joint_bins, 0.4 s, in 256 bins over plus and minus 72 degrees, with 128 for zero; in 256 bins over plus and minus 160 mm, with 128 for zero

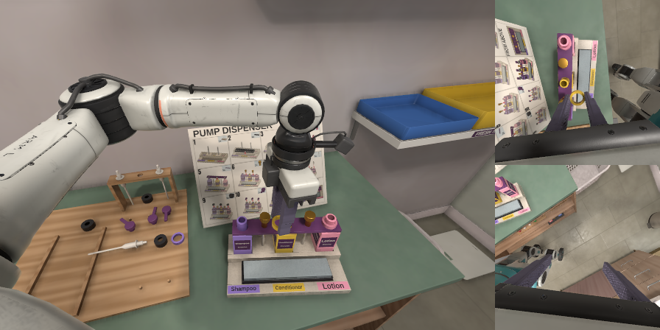R joints 16 117 11 111 -55 104 -155, 297 -412 387, 0 0 -100, 0 -100 0, 128. L joints 94 29 -88 101 94 -94 20, 440 100 194, -1 1 -100, -78 -62 0, 35. Torso joints 393. Base. Head 26 38. Camera 148 37 575, 71 34 -62, 44 -90 0

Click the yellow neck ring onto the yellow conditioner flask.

128 129 129 127 129 128 128 255 126 121 125 111 125 132 117 41 126 128 128 128 128 128
